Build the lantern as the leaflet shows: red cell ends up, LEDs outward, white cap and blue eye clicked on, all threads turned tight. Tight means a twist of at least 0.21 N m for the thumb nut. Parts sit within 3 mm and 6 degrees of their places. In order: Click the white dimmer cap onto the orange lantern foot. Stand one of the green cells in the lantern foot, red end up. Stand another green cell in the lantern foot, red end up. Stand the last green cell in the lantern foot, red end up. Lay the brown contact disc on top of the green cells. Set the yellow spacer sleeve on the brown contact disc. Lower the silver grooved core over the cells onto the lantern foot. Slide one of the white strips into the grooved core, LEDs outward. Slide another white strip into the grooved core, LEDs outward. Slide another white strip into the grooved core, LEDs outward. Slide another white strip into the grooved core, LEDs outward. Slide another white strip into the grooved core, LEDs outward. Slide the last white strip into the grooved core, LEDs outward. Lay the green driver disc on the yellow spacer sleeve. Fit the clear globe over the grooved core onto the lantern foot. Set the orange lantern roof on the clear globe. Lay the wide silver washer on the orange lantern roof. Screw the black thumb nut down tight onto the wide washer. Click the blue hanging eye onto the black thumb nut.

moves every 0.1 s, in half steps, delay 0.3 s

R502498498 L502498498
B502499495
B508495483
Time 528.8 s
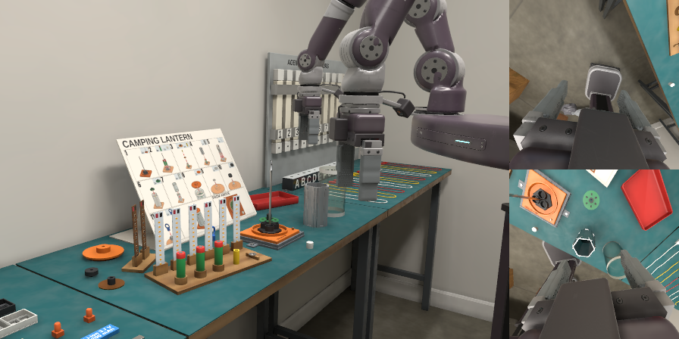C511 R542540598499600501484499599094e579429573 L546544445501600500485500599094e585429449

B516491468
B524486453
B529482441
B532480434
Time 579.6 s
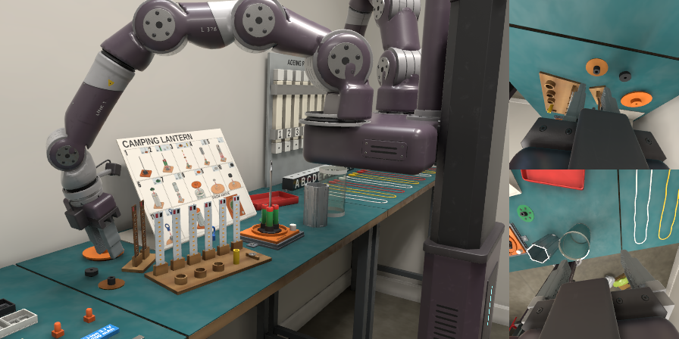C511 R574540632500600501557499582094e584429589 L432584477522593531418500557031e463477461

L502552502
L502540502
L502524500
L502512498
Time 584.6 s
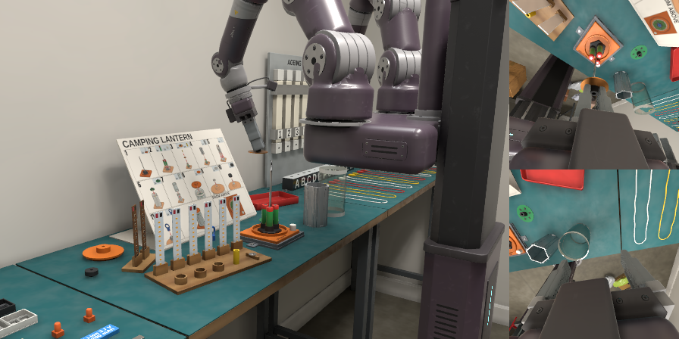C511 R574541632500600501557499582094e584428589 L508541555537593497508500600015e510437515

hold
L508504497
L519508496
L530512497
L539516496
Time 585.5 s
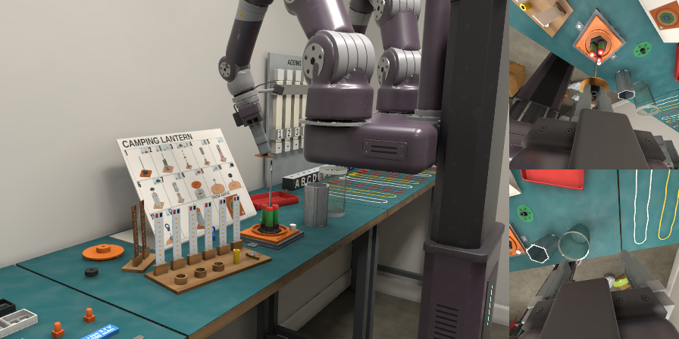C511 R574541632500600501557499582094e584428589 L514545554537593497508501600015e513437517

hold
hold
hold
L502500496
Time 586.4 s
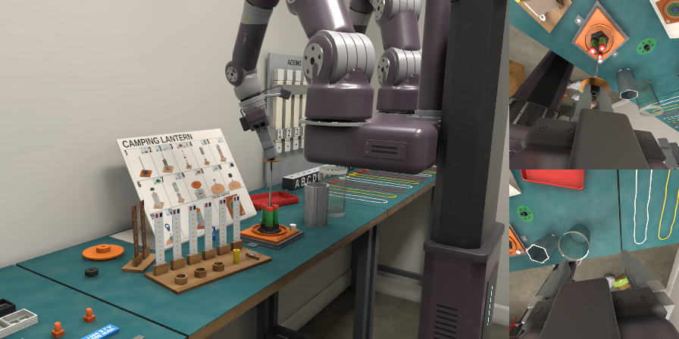C511 R574541632500600501557499582094e584428589 L517547554537593497508500600015e513438518

L500508498
L500510496
L500510496
L500510498
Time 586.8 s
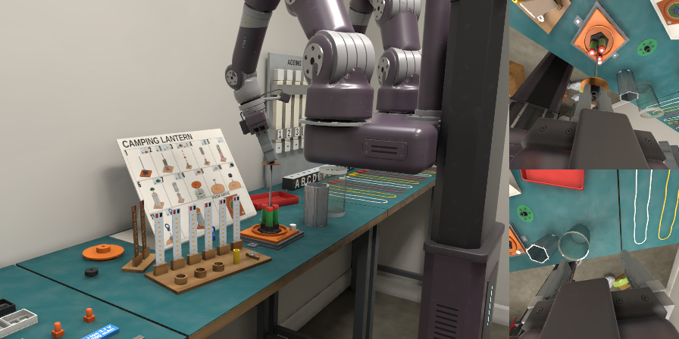C511 R574541632500600501557499582094e584428589 L517549554537593497508500600015e513440519

L500510498
L500508498502500500500
L500508498
L500510496
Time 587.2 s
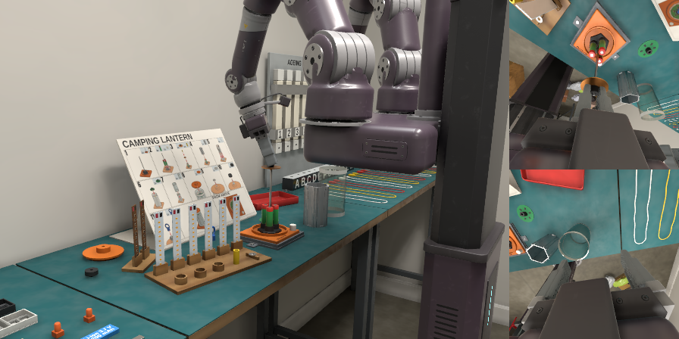C511 R574541632500600501557499582094e584428589 L517552554537593497508501600015e512441520

L500510496
L500508498
L500504498
hold
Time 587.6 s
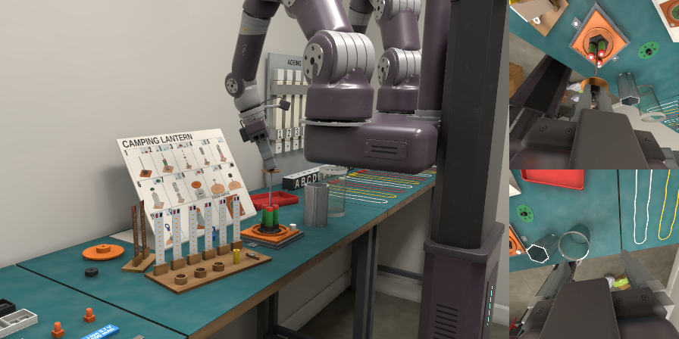C511 R574541632500600501557499582094e584428589 L517554554537593497508500600015e512443521

hold
L500514496
L500532496
L500554498
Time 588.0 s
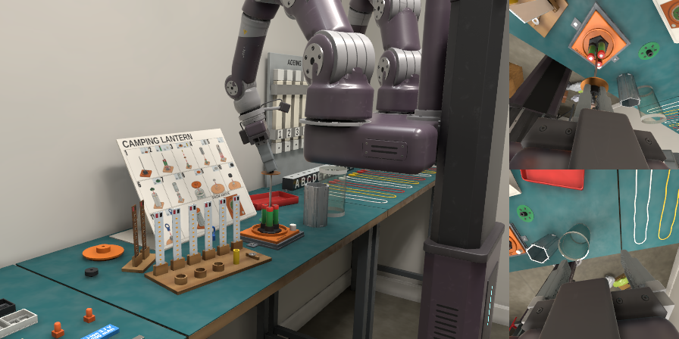C511 R574541632500600501557499582094e584428589 L516555554537593497508500600015e511443521

Re500500500 L500568500e484550532
L500572498
L500566498
L500548496
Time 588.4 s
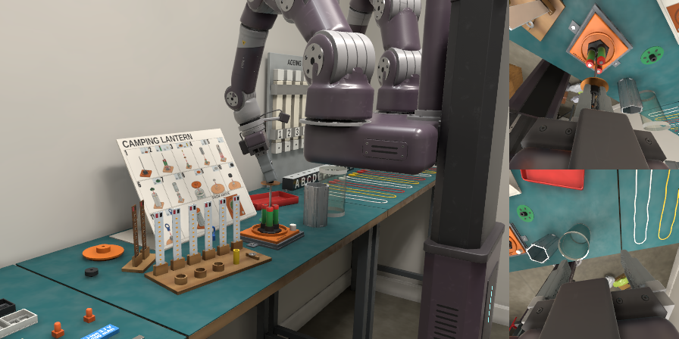C511 R574541632500600501557499582094e584429589 L517566554538593497508500600015e509451526

L500528496
L500510498
hold
hold
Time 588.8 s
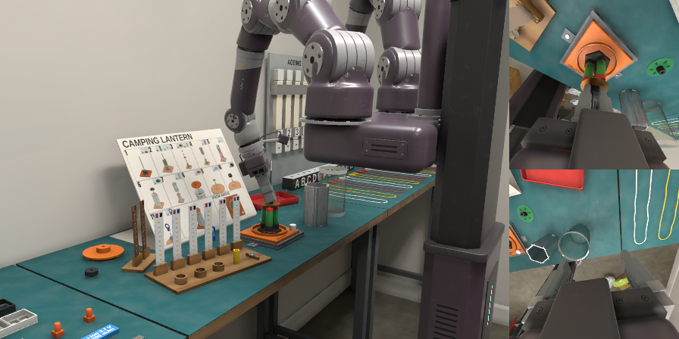C511 R574541632500600501557499582094e584428589 L516577554537593497508500600015e507460529

hold
L500498498
hold
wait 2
L500500498500500500515
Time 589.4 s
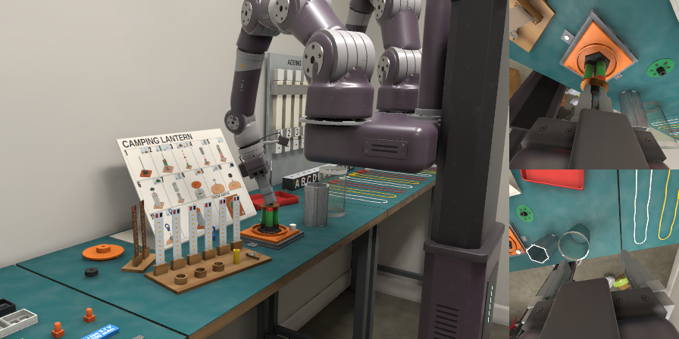C511 R574541632500600501557499582094e584429589 L516577554537593497508500600015e507460529

hold
L500498498
hold
L500492498
L500478496
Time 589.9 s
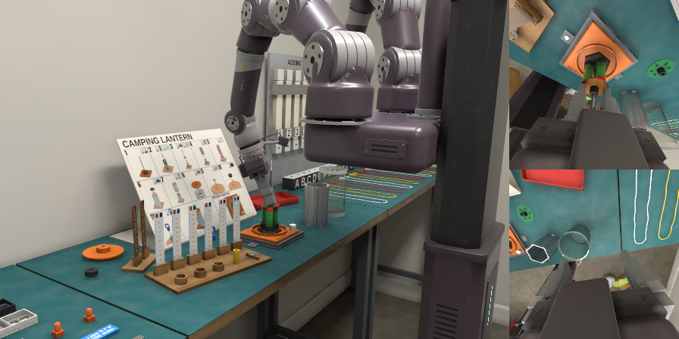C511 R574541632500600501557499582094e584429589 L516577554537593497508500600030e507460529

L500458496
L502434496
L502416496
L500408496
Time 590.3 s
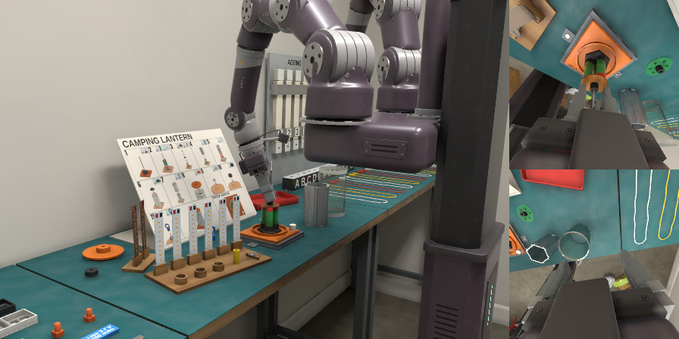C511 R574541632500600501557499582094e584428589 L516572554537593497508500600030e508456528

L500408498
L500410498
L494426479499508506500
L476470441502526522500
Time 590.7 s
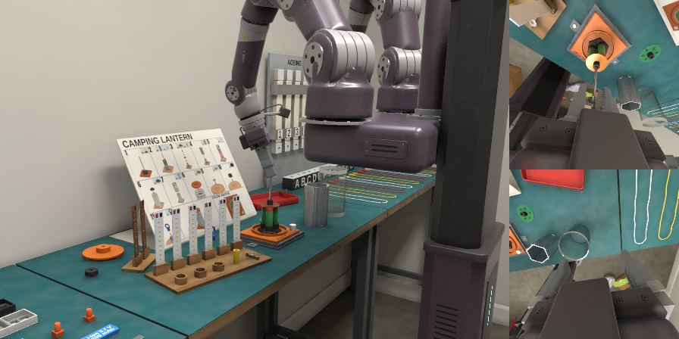C511 R574541632500600501557499582094e584429589 L516554554537593498508499600030e511442521

L461512413506544537500
L458538407511552546500
L460552411515558542500
L462558409511564525500
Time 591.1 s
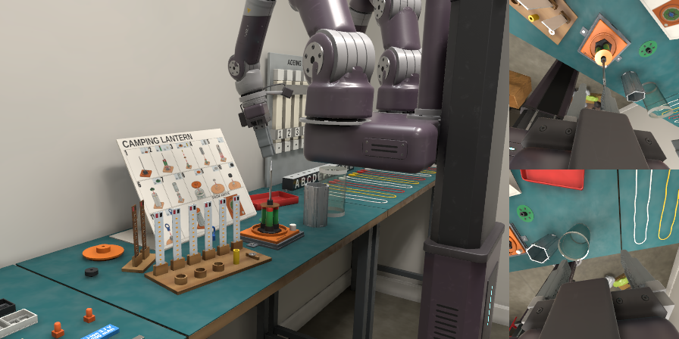C511 R574541632500600501557499582094e584429589 L512546544522597495525499597030e516432512

L463564401505562513500
L463570397501552506500
L465572397500536502500
L470574406500518500500e424564477
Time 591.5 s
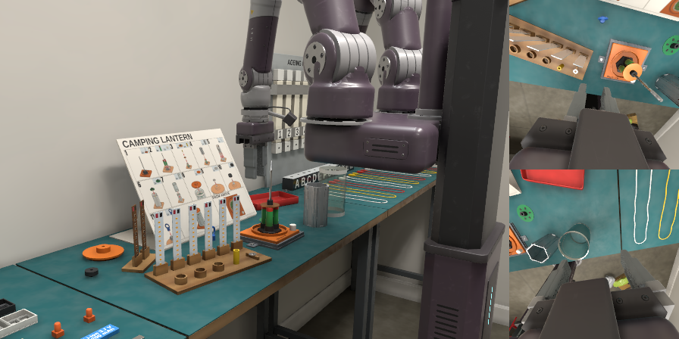C511 R575541632500600501557500582094e584429589 L503559525501600500565500576030e512434509

L476564425e434562476
L481552452e451552486
L493536473
L499516490
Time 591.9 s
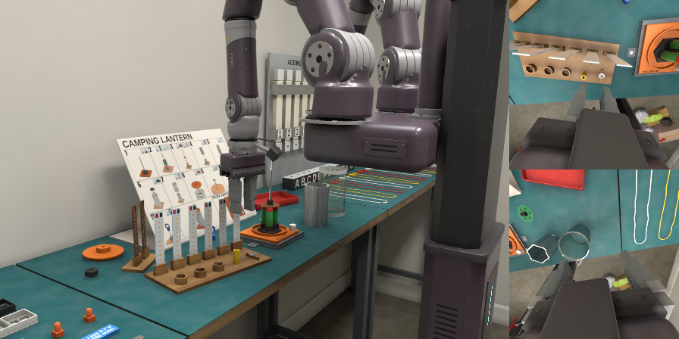C511 R574540632500600501557499582094e584428589 L496574506501600501576499565030e496447505

hold
hold
hold
L498514496
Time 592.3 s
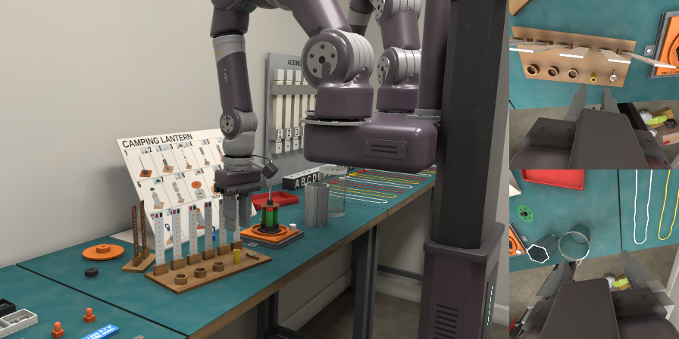C511 R574541632500600501557499582094e584429589 L495579503500600500576500565030e492452504

L498530496
L500548496
L500560496
L500554496
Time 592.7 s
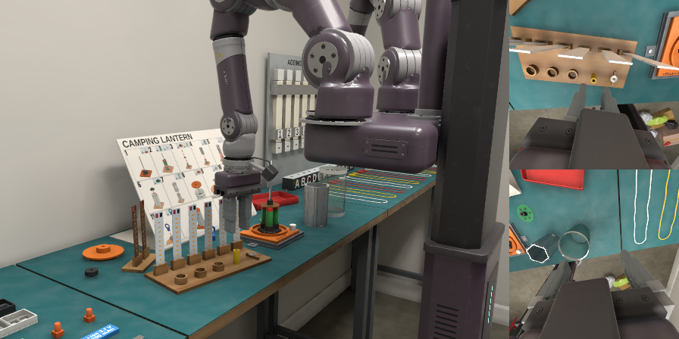C511 R574541632500600501557499582094e584429589 L495582503500600500576500565030e491455505

L500536498
L502518498
hold
L500498498
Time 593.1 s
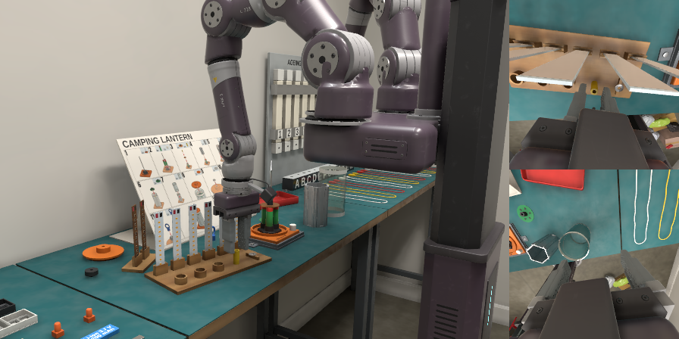C511 R574541632500600501557499582094e584429589 L495593502500600500576500565030e487467507

hold
L500498498500500500470
L500500498
hold
hold
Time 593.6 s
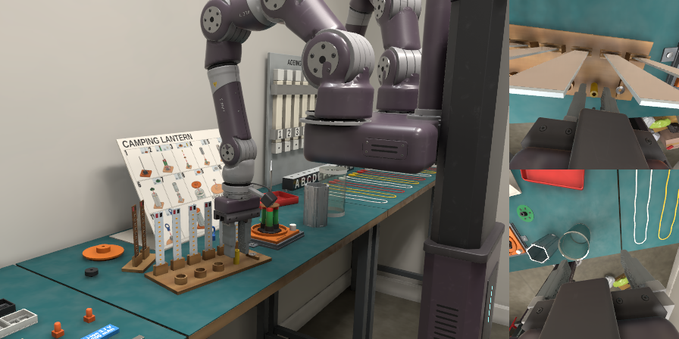C511 R574541632500600501557499582094e584429589 L495594502500600500576500565027e487467508

L500496498
L500484498
L502468502
L508446519500502500500
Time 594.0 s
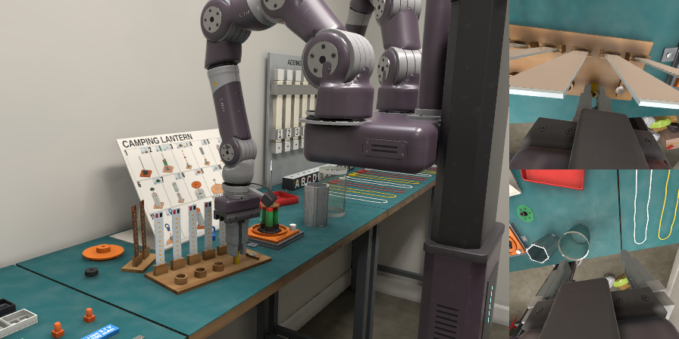C511 R574541632500600501557499582094e584429589 L495594502500600500576500565013e487467507

L518428538500506500500
L524416559500510500500
L530414574500510498500
R500498498 L531414582500512498500
